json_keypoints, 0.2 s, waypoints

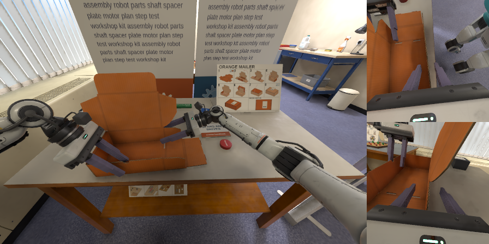R 593 -47 843, 14 93 -35, 99 -15 0, 83. L 453 116 855, -8 -50 -86, -99 14 1, 44. Base. Head -15 36. Camera 154 -23 1227, 78 -21 -59, -26 -96 0
{"right": {"points": [576.5, -158.0, 885.2, 542.5, -39.4, 842.6, 643.9, -54.5, 843.1]}, "left": {"points": [461.6, 175.4, 958.3, 421.1, 120.2, 854.8, 484.2, 111.2, 854.4]}, "base": [0.0, 0.0, 0.000], "head": [-0.267, 0.633]}

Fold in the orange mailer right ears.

{"right": {"points": [571.8, -175.6, 906.0, 526.0, -63.4, 846.4, 648.4, -81.5, 846.8]}, "left": {"points": [461.7, 173.3, 954.3, 441.2, 115.2, 850.6, 464.7, 111.9, 850.5]}, "base": [0.1, -0.1, -0.001]}
